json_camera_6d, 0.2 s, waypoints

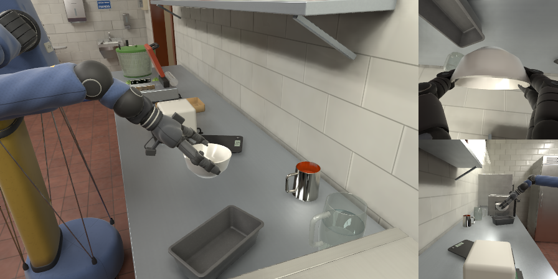R -6 50 846, 73 54 42, -24 -37 90, 114, tips 0 -66 177, 15 66 178, -15 74 179. Camera 639, -4 -90 -43
{"arm": {"position": [-0.006, 0.050, 0.846], "rotation": [-0.636, 0.758, 0.144, -0.240, -0.372, 0.897], "gripper": 0.114, "thumb": [0.000, -0.066, 0.177], "index": [0.015, 0.066, 0.178], "middle": [-0.015, 0.074, 0.179]}}

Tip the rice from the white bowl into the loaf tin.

{"arm": {"position": [-0.001, 0.070, 0.820], "rotation": [-0.641, 0.768, 0.001, -0.365, -0.306, 0.879], "gripper": 0.099, "thumb": [0.000, -0.048, 0.177], "index": [0.015, 0.045, 0.178], "middle": [-0.015, 0.055, 0.181]}}
